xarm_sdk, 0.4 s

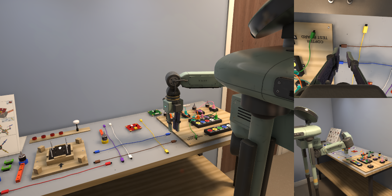R 621 60 78, 0 0 -100, -3 100 0, 21. Base. Camera -175 512 539, 88 -35 -31, -39 -92 -5
arm.set_servo_cartesian([621.2, 59.6, 78.4, 180.0, 0.0, -178.2])
arm.set_gripper_position(145)
base.move(0.0, 0.0, 0.0)

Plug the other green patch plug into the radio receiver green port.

arm.set_servo_cartesian([614.6, 29.2, 98.1, 180.0, 0.1, -139.5])
base.move(-0.1, -0.1, 0.0)
